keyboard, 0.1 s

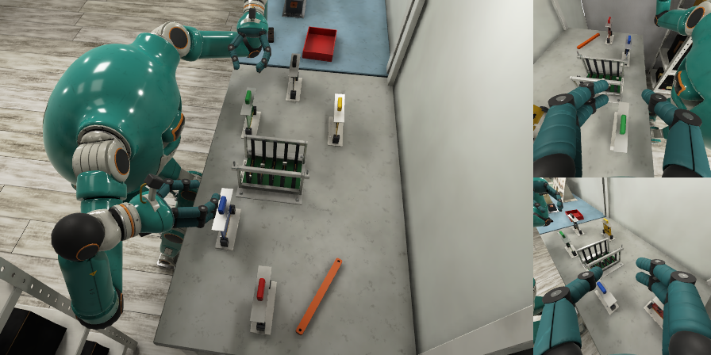R -123 601 369, 69 43 58, 68 -11 -72, 47, tips 0 -36 146, 12 27 147, -12 27 147. L -48 663 844, -8 52 -85, -100 -1 8, 47, tips 0 37 146, 12 -27 147, -12 -27 147. Base. Camera 921, 0 83 56, 100 0 0

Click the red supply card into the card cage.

R> x8 thumb 0 -7 -1 index 0 -2 -1 middle 0 -2 -1 L> x8 thumb 0 7 -1 index 0 2 -1 middle 0 2 -1
